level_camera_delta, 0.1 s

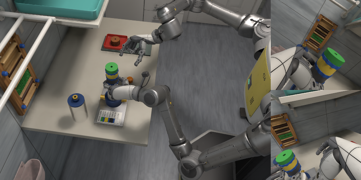R -7 801 817, -47 70 -53, -73 3 69, 50, tips 11 5 134, 16 96 135, 7 47 80, -11 44 71. L -78 860 729, -36 39 85, 92 -3 40, 33, tips 13 -16 134, 17 -81 135, 7 -49 68, -11 -47 60. Camera 1033, 2 79 62, 100 -3 0

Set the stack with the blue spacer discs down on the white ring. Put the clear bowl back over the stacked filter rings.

R500500500500500500501t500500500i500500500m500500500r500500500 L500512499500500500485t498476496i502521496m500501501r500501501
